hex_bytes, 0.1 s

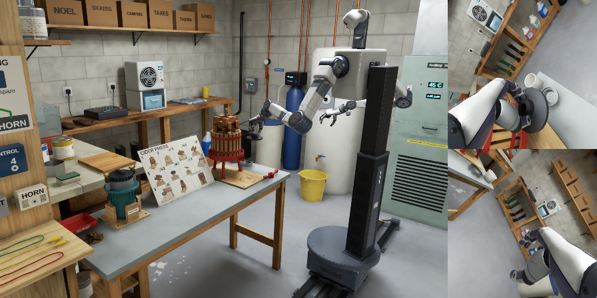R 755 549 2384, -19 91 37, -95 -27 17, 60, tips 15 9 125, 24 84 126, 6 84 125, -10 40 66, -21 40 59. L 200 546 2050, -19 97 -13, 57 0 -82, 32, tips 16 -24 124, 24 -72 125, 6 -71 125, -10 -42 56, -22 -42 51. Base. Camera 781, 0 30 95, 100 0 0

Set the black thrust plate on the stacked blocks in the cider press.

80080080080080080061080080080080080080080080080080080080080080080075A7A36E4807801819D14800800800800800800800800800800800800800800800800800800
